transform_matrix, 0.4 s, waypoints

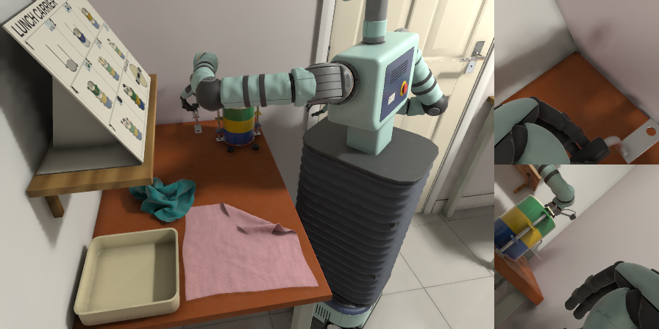R 302 -173 42, 59 41 -70, 58 39 72, 22, tips 13 22 105, 18 56 106, 4 56 105. L 599 232 126, 3 -33 -94, -61 -75 25, 13, tips 13 -25 104, 18 -49 105, 4 -51 105. Base. Camera -336 1055 753, 51 -63 -59, -77 -63 1
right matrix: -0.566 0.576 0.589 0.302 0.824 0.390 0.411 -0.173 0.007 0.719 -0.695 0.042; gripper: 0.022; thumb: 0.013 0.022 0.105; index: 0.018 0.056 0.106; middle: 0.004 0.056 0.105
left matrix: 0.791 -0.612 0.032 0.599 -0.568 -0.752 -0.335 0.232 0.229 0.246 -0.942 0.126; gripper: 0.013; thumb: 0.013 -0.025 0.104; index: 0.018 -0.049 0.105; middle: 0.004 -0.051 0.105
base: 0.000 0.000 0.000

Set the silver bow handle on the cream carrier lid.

right matrix: -0.566 0.576 0.589 0.302 0.824 0.389 0.411 -0.173 0.008 0.719 -0.695 0.042; gripper: 0.021; thumb: 0.012 0.022 0.105; index: 0.017 0.056 0.105
left matrix: 0.478 -0.873 -0.102 0.590 -0.846 -0.426 -0.320 0.226 0.236 0.239 -0.942 0.216; gripper: 0.001; thumb: 0.014 -0.039 0.100; index: 0.018 -0.040 0.101; middle: 0.004 -0.045 0.102
